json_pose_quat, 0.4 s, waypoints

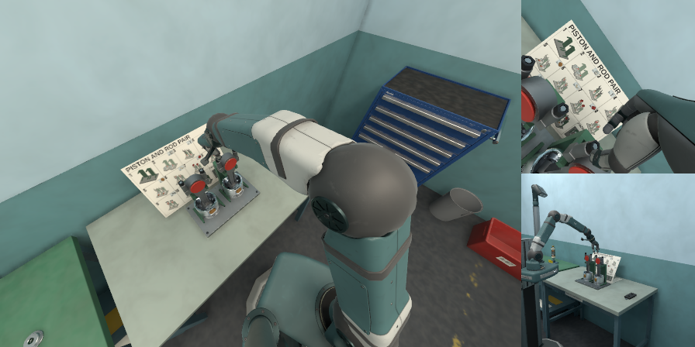R 319 558 334, 14 -4 -99, 25 97 0, 16, tips 15 25 124, 15 69 125, 6 43 74. Base. Head 26 55. Camera 5 205 841, 51 25 -82, 44 -90 0
{"arm": {"position": [0.319, 0.558, 0.334], "rotation": [0.074, 0.125, 0.989, -0.009], "gripper": 0.016, "thumb": [0.015, 0.025, 0.124], "index": [0.015, 0.069, 0.125], "middle": [0.006, 0.043, 0.074]}, "base": [0.000, 0.000, 0.000], "head": [0.460, 0.961]}

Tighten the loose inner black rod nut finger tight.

{"arm": {"position": [0.325, 0.555, 0.329], "rotation": [0.079, 0.124, 0.989, -0.010], "thumb": [0.014, 0.024, 0.125], "index": [0.015, 0.068, 0.125], "middle": [0.006, 0.044, 0.075]}}
